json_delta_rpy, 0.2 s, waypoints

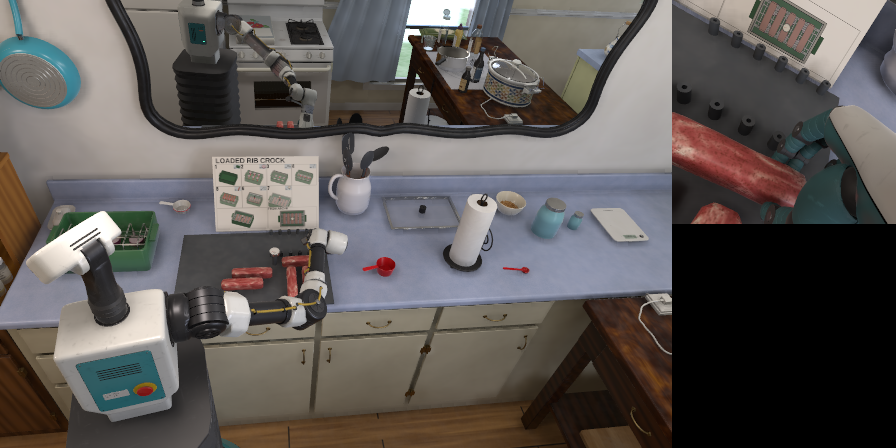R 475 -589 35, 4 21 -98, 99 -17 0, 28, tips 14 26 124, 23 69 126, 6 69 125, -10 40 63, -21 39 57. Base. Camera -693 -223 1312, 70 -26 -66, -29 -95 7

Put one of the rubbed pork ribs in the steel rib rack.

{"arm": {"position": {"x": 0.0, "y": -0.9, "z": 27.8}, "rotation": {"roll": -0.1, "pitch": -0.1, "yaw": 0.0}, "grip": 0.14, "thumb": {"thumb_x": 5.2, "thumb_y": 35.7, "thumb_z": -14.9}, "index": {"index_x": -1.5, "index_y": -21.0, "index_z": -7.0}, "middle": {"middle_x": -0.9, "middle_y": -18.9, "middle_z": -7.9}, "ring": {"ring_x": 0.0, "ring_y": 0.1, "ring_z": -2.2}, "little": {"little_x": 0.7, "little_y": 0.2, "little_z": -1.2}}}
